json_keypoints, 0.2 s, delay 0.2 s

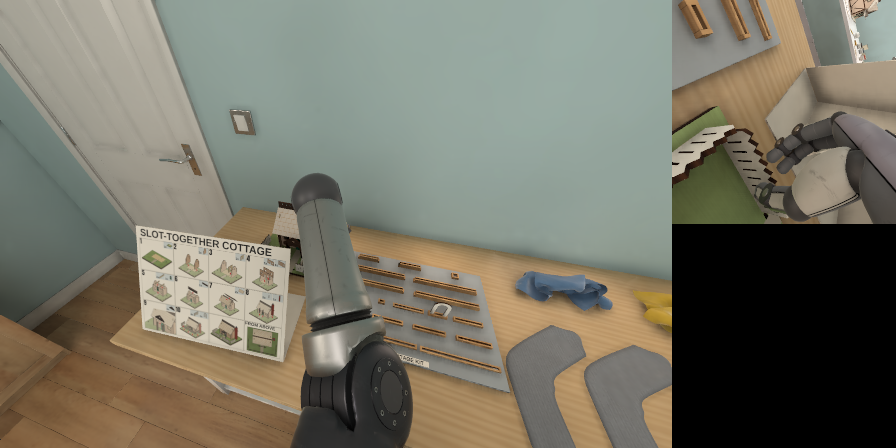R 284 -522 54, 32 -1 -95, -3 100 -2, 18, tips 12 24 104, 20 54 105, 5 55 105, -8 34 55. Base. Head -75 40. Camera 73 -85 640, 20 -74 -64, -96 -27 0
{"arm": {"points": [246.3, -520.7, 168.3, 284.7, -540.8, 54.8, 283.6, -502.7, 54.1], "thumb": [12.3, 23.6, 104.2], "index": [20.4, 54.0, 105.0], "middle": [5.0, 54.7, 104.9], "ring": [-8.2, 33.7, 55.4]}, "base": [0.0, 0.0, 0.000], "head": [-1.301, 0.698]}

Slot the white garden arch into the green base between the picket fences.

{"arm": {"points": [227.5, -521.4, 201.0, 264.7, -541.0, 87.0, 263.5, -502.6, 86.5], "thumb": [12.2, 23.7, 104.2], "index": [20.4, 54.1, 105.0], "middle": [5.9, 54.9, 104.9], "ring": [-8.3, 33.8, 55.0]}, "base": [-0.2, 0.0, 0.000], "head": [-1.299, 0.699]}
